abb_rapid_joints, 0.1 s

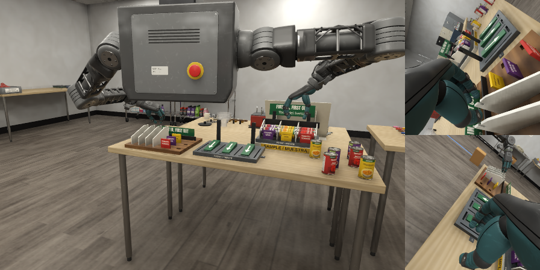R joints 50 98 -63 113 -53 64 102, 373 -398 237, 0 0 -100, 14 99 0, 49, tips 15 15 124, 21 79 126, 4 79 125, -13 79 122. L joints 32 51 -32 76 108 -62 -102, 600 328 140, 43 -19 -88, -1 98 -21, 20, tips 15 -29 124, 24 -64 125, 6 -64 125, -10 -40 66. Torso joints 397. Base. Camera -834 -244 431, 95 21 -24, 21 -98 0
T_ROB_R: MoveAbsJ [50.4,97.9,-62.8,113.4,-53.0,64.4,102.3], vmax, fine, tool0;
T_ROB_R: g_MoveTo 48.5;
T_ROB_R: Set_thumb [14.8,15.1,124.3];
T_ROB_R: Set_index [20.6,78.7,125.6];
T_ROB_R: Set_middle [3.9,78.6,125.2];
T_ROB_R: Set_ring [-12.9,78.7,122.0];
T_ROB_L: MoveAbsJ [32.4,51.4,-32.5,76.3,108.1,-62.1,-101.6], vmax, fine, tool0;
T_ROB_L: g_MoveTo 19.9;
T_ROB_L: Set_thumb [15.2,-29.1,124.2];
T_ROB_L: Set_index [23.6,-63.8,125.3];
T_ROB_L: Set_middle [6.2,-64.0,125.1];
T_ROB_L: Set_ring [-10.1,-40.0,66.2];
Set_torso [396.9];
Set_base [0.0,0.0,0.0];

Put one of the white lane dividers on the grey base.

T_ROB_R: MoveAbsJ [50.3,97.8,-62.8,113.4,-53.1,64.4,102.3], vmax, fine, tool0;
T_ROB_R: g_MoveTo 48.6;
T_ROB_R: Set_thumb [14.7,15.2,124.3];
T_ROB_R: Set_index [20.6,78.5,125.6];
T_ROB_R: Set_middle [4.0,78.5,125.3];
T_ROB_R: Set_ring [-12.9,78.6,122.0];
T_ROB_L: MoveAbsJ [29.4,53.9,-30.1,77.2,107.9,-62.0,-112.4], vmax, fine, tool0;
T_ROB_L: g_MoveTo 20.4;
T_ROB_L: Set_thumb [15.3,-28.8,124.3];
T_ROB_L: Set_index [23.6,-63.6,125.2];
T_ROB_L: Set_middle [6.2,-63.9,125.0];
T_ROB_L: Set_ring [-10.1,-40.0,66.3];
